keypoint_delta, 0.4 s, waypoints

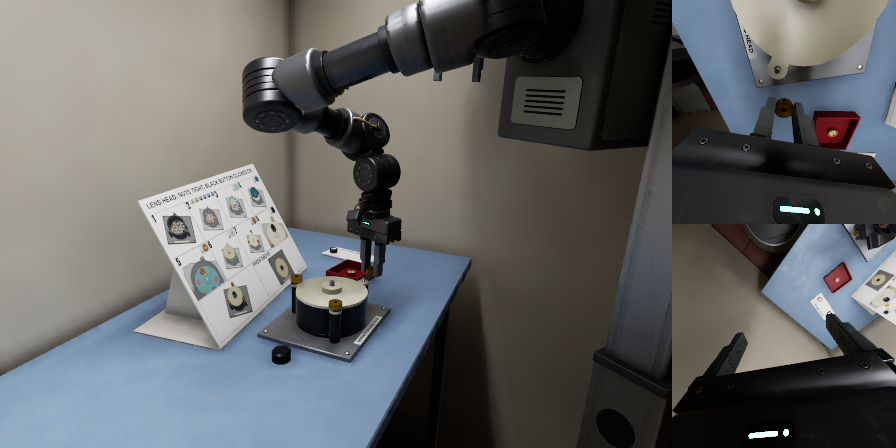R 289 -9 1198, 0 100 0, -88 0 -48, 110. L 86 390 960, 0 100 1, -69 -1 72, 24. Base. Camera 479, 1 29 96, 100 -2 0

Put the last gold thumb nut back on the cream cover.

R500500500500500500500500500 L485473468510499465491499531 B500500500
